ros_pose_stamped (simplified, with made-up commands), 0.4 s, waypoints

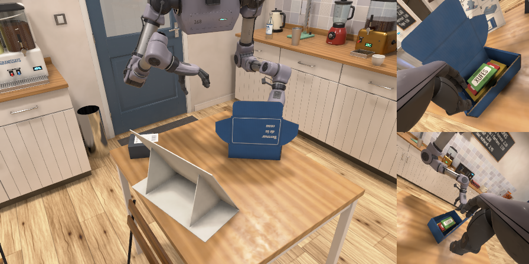R 330 -158 362, -2 26 -97, -6 96 26, 70, tips 15 5 124, 24 89 125, 5 89 125, -15 89 122, -37 88 109. L 329 211 148, 0 0 -100, -77 64 0, 26, tips 15 -26 124, 22 -67 125, 5 -67 125, -13 -68 122, -33 -69 109. Base. Camera 1409 -451 810, -83 23 -51, 29 96 -4
right_pose: {position: {x: 0.3304, y: -0.1584, z: 0.3617}, orientation: {x: 0.032, y: -0.991, z: -0.131, w: 0.004}}
right_gripper: {position: 0.0697}
right_thumb: {thumb_x: 0.0151, thumb_y: 0.0046, thumb_z: 0.1241}
right_index: {index_x: 0.0244, index_y: 0.0893, index_z: 0.1252}
right_middle: {middle_x: 0.0050, middle_y: 0.0893, middle_z: 0.1250}
right_ring: {ring_x: -0.0146, ring_y: 0.0891, ring_z: 0.1216}
right_little: {little_x: -0.0367, little_y: 0.0883, little_z: 0.1090}
left_pose: {position: {x: 0.3294, y: 0.2107, z: 0.1477}, orientation: {x: 0.423, y: -0.906, z: -0.001, w: 0.001}}
left_gripper: {position: 0.0264}
left_thumb: {thumb_x: 0.0150, thumb_y: -0.0259, thumb_z: 0.1244}
left_index: {index_x: 0.0223, index_y: -0.0672, index_z: 0.1252}
left_middle: {middle_x: 0.0050, middle_y: -0.0674, middle_z: 0.1254}
left_ring: {ring_x: -0.0126, ring_y: -0.0679, ring_z: 0.1218}
left_little: {little_x: -0.0326, little_y: -0.0687, little_z: 0.1093}
base: {forward: 0.0000, left: 0.0000, turn_left: 0.000}

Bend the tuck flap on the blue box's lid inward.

right_pose: {position: {x: 0.3310, y: -0.1598, z: 0.3628}, orientation: {x: 0.033, y: -0.990, z: -0.136, w: 0.006}}
right_gripper: {position: 0.0685}
right_thumb: {thumb_x: 0.0153, thumb_y: 0.0054, thumb_z: 0.1243}
right_index: {index_x: 0.0243, index_y: 0.0893, index_z: 0.1251}
right_middle: {middle_x: 0.0050, middle_y: 0.0887, middle_z: 0.1249}
right_ring: {ring_x: -0.0145, ring_y: 0.0888, ring_z: 0.1216}
right_little: {little_x: -0.0364, little_y: 0.0884, little_z: 0.1090}
left_pose: {position: {x: 0.3293, y: 0.2106, z: 0.1486}, orientation: {x: 0.422, y: -0.906, z: 0.002, w: -0.001}}
left_thumb: {thumb_x: 0.0149, thumb_y: -0.0260, thumb_z: 0.1241}
left_index: {index_x: 0.0218, index_y: -0.0671, index_z: 0.1257}
left_ring: {ring_x: -0.0131, ring_y: -0.0678, ring_z: 0.1218}
left_little: {little_x: -0.0325, little_y: -0.0689, little_z: 0.1092}
base: {forward: -0.0017, left: 0.1170, turn_left: -0.159}
